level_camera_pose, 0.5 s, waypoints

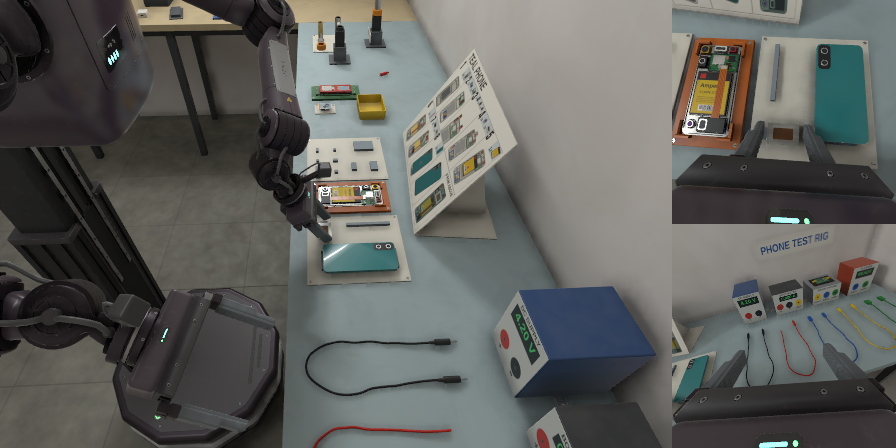R -100 459 195, 88 46 -10, -15 7 -99, 110. L -22 654 611, 50 86 8, 5 7 -100, 55. Base. Camera 681, 0 73 69, 100 0 0
R475615299588546490485507401110 L494663403550586508505507400055 B500500500

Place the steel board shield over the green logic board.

R475615299588545490485507401110 L494665403550586508505507400052
